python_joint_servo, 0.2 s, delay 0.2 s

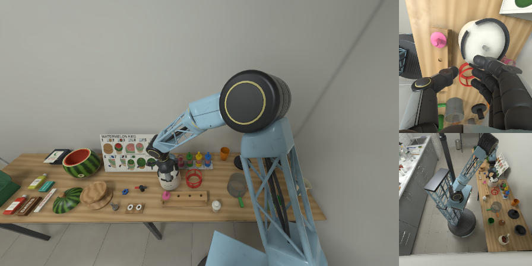R joints -39 36 33 109 -40 44 69, 375 563 212, 15 0 -99, 88 45 13, 28, tips 0 -27 176, 30 25 178, 0 24 178, -30 25 178. Torso joints 574. Base. Head 22 41. Camera 18 235 933, 70 28 -66, 37 -93 0
arm.servo_j([-0.679, 0.631, 0.569, 1.894, -0.696, 0.763, 1.210])
arm.gripper.move(0.028)
arm.move_thumb(0.000, -0.027, 0.176)
arm.move_index(0.030, 0.025, 0.178)
arm.move_middle(0.000, 0.024, 0.178)
arm.move_ring(-0.030, 0.025, 0.178)
torso.move(0.574)
base.move(0.000, 0.000, 0.000)
head.move(0.382, 0.721)

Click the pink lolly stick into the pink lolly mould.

arm.servo_j([-0.788, 0.646, 0.563, 1.972, -0.743, 0.704, 1.364])
arm.move_thumb(0.000, -0.026, 0.176)
arm.move_index(0.030, 0.024, 0.178)
arm.move_ring(-0.030, 0.024, 0.178)
